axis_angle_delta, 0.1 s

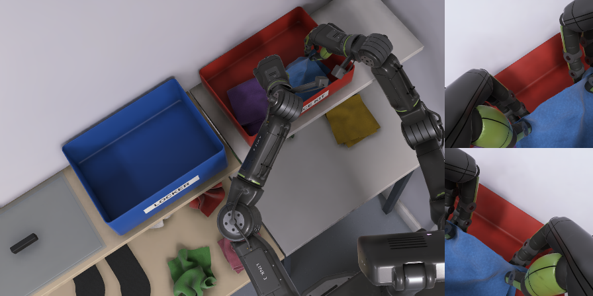R 642 -231 448, 29 23 -93, 94 14 32, 0, tips 16 35 125, 20 51 126, 8 51 127, -13 47 122, -27 49 109. L 646 -129 446, 27 -25 -93, -93 17 -32, 0, tips 15 -38 124, 21 -53 126, 4 -52 126, -12 -47 122, -28 -49 109. Base. Camera -20 321 1932, 36 -13 -92, -55 -83 -10

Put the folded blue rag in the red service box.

right position: 0.4 0.0 -0.3; rotation: -0.58 0.82 0.03 0.4; gripper: 0.0; thumb: 0.3 3.6 -1.7; index: 0.0 -1.8 -0.8; middle: -0.3 -1.2 -0.6; ring: 0.0 0.1 0.0; little: 0.0 0.0 0.0
left position: 0.5 0.0 -0.3; rotation: 0.42 0.90 0.05 0.4; thumb: 0.4 -3.2 -1.5; index: -0.2 2.0 -0.9; middle: 0.1 1.0 -0.5; ring: 0.0 -0.1 0.0; little: 0.1 0.0 0.0
base: 0.0 0.0 0.0
